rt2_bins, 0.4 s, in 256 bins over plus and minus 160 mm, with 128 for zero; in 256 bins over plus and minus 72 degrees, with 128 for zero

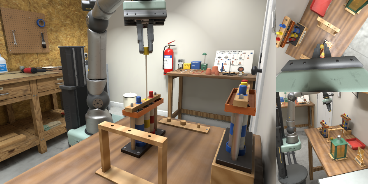R 450 -208 314, 20 -28 -94, -82 -57 0, 12. Camera 691 -622 312, -53 81 -24, 84 54 -2

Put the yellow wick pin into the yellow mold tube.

0 99 174 122 128 127 128 255
